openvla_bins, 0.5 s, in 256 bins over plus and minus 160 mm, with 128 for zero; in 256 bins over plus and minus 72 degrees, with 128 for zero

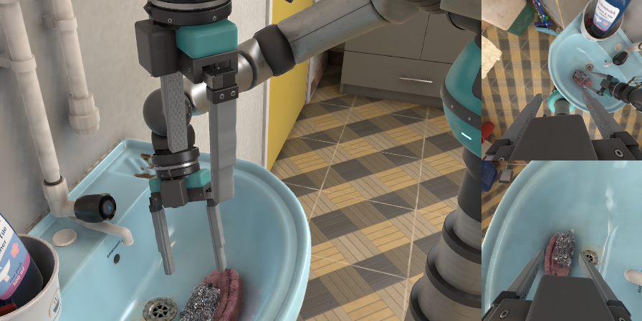R -69 153 764, 16 98 15, -96 12 24, 70. L -39 0 472, 0 83 56, -51 -48 71, 80. Camera 1365, 0 -83 -56

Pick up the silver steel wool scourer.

129 141 135 128 128 128 223 128 128 128 128 128 128 255
